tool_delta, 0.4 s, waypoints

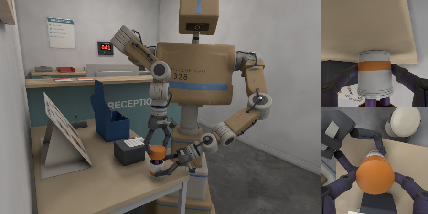R 3 372 726, 0 100 0, -74 0 -67, 59, tips 0 -37 146, 0 39 146. L 8 463 726, -87 50 -5, 6 0 -100, 51, tips 0 35 146, 0 -33 146. Base. Camera 494, 1 26 96, 100 -4 0

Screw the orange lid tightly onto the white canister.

R500501530500500500485t500519496i500471493 L500500500500500501485t500487497i500520495 B500500501
